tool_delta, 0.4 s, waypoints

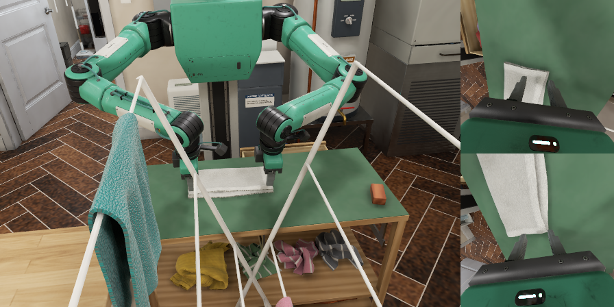R -137 631 882, -4 96 28, 8 28 -96, 45. L 90 632 897, -3 96 29, 7 29 -95, 45. Base. Camera 1531, -2 53 85, 100 4 0

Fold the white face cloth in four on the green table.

R496490475491500500500 L501491477491500502500 B500500500
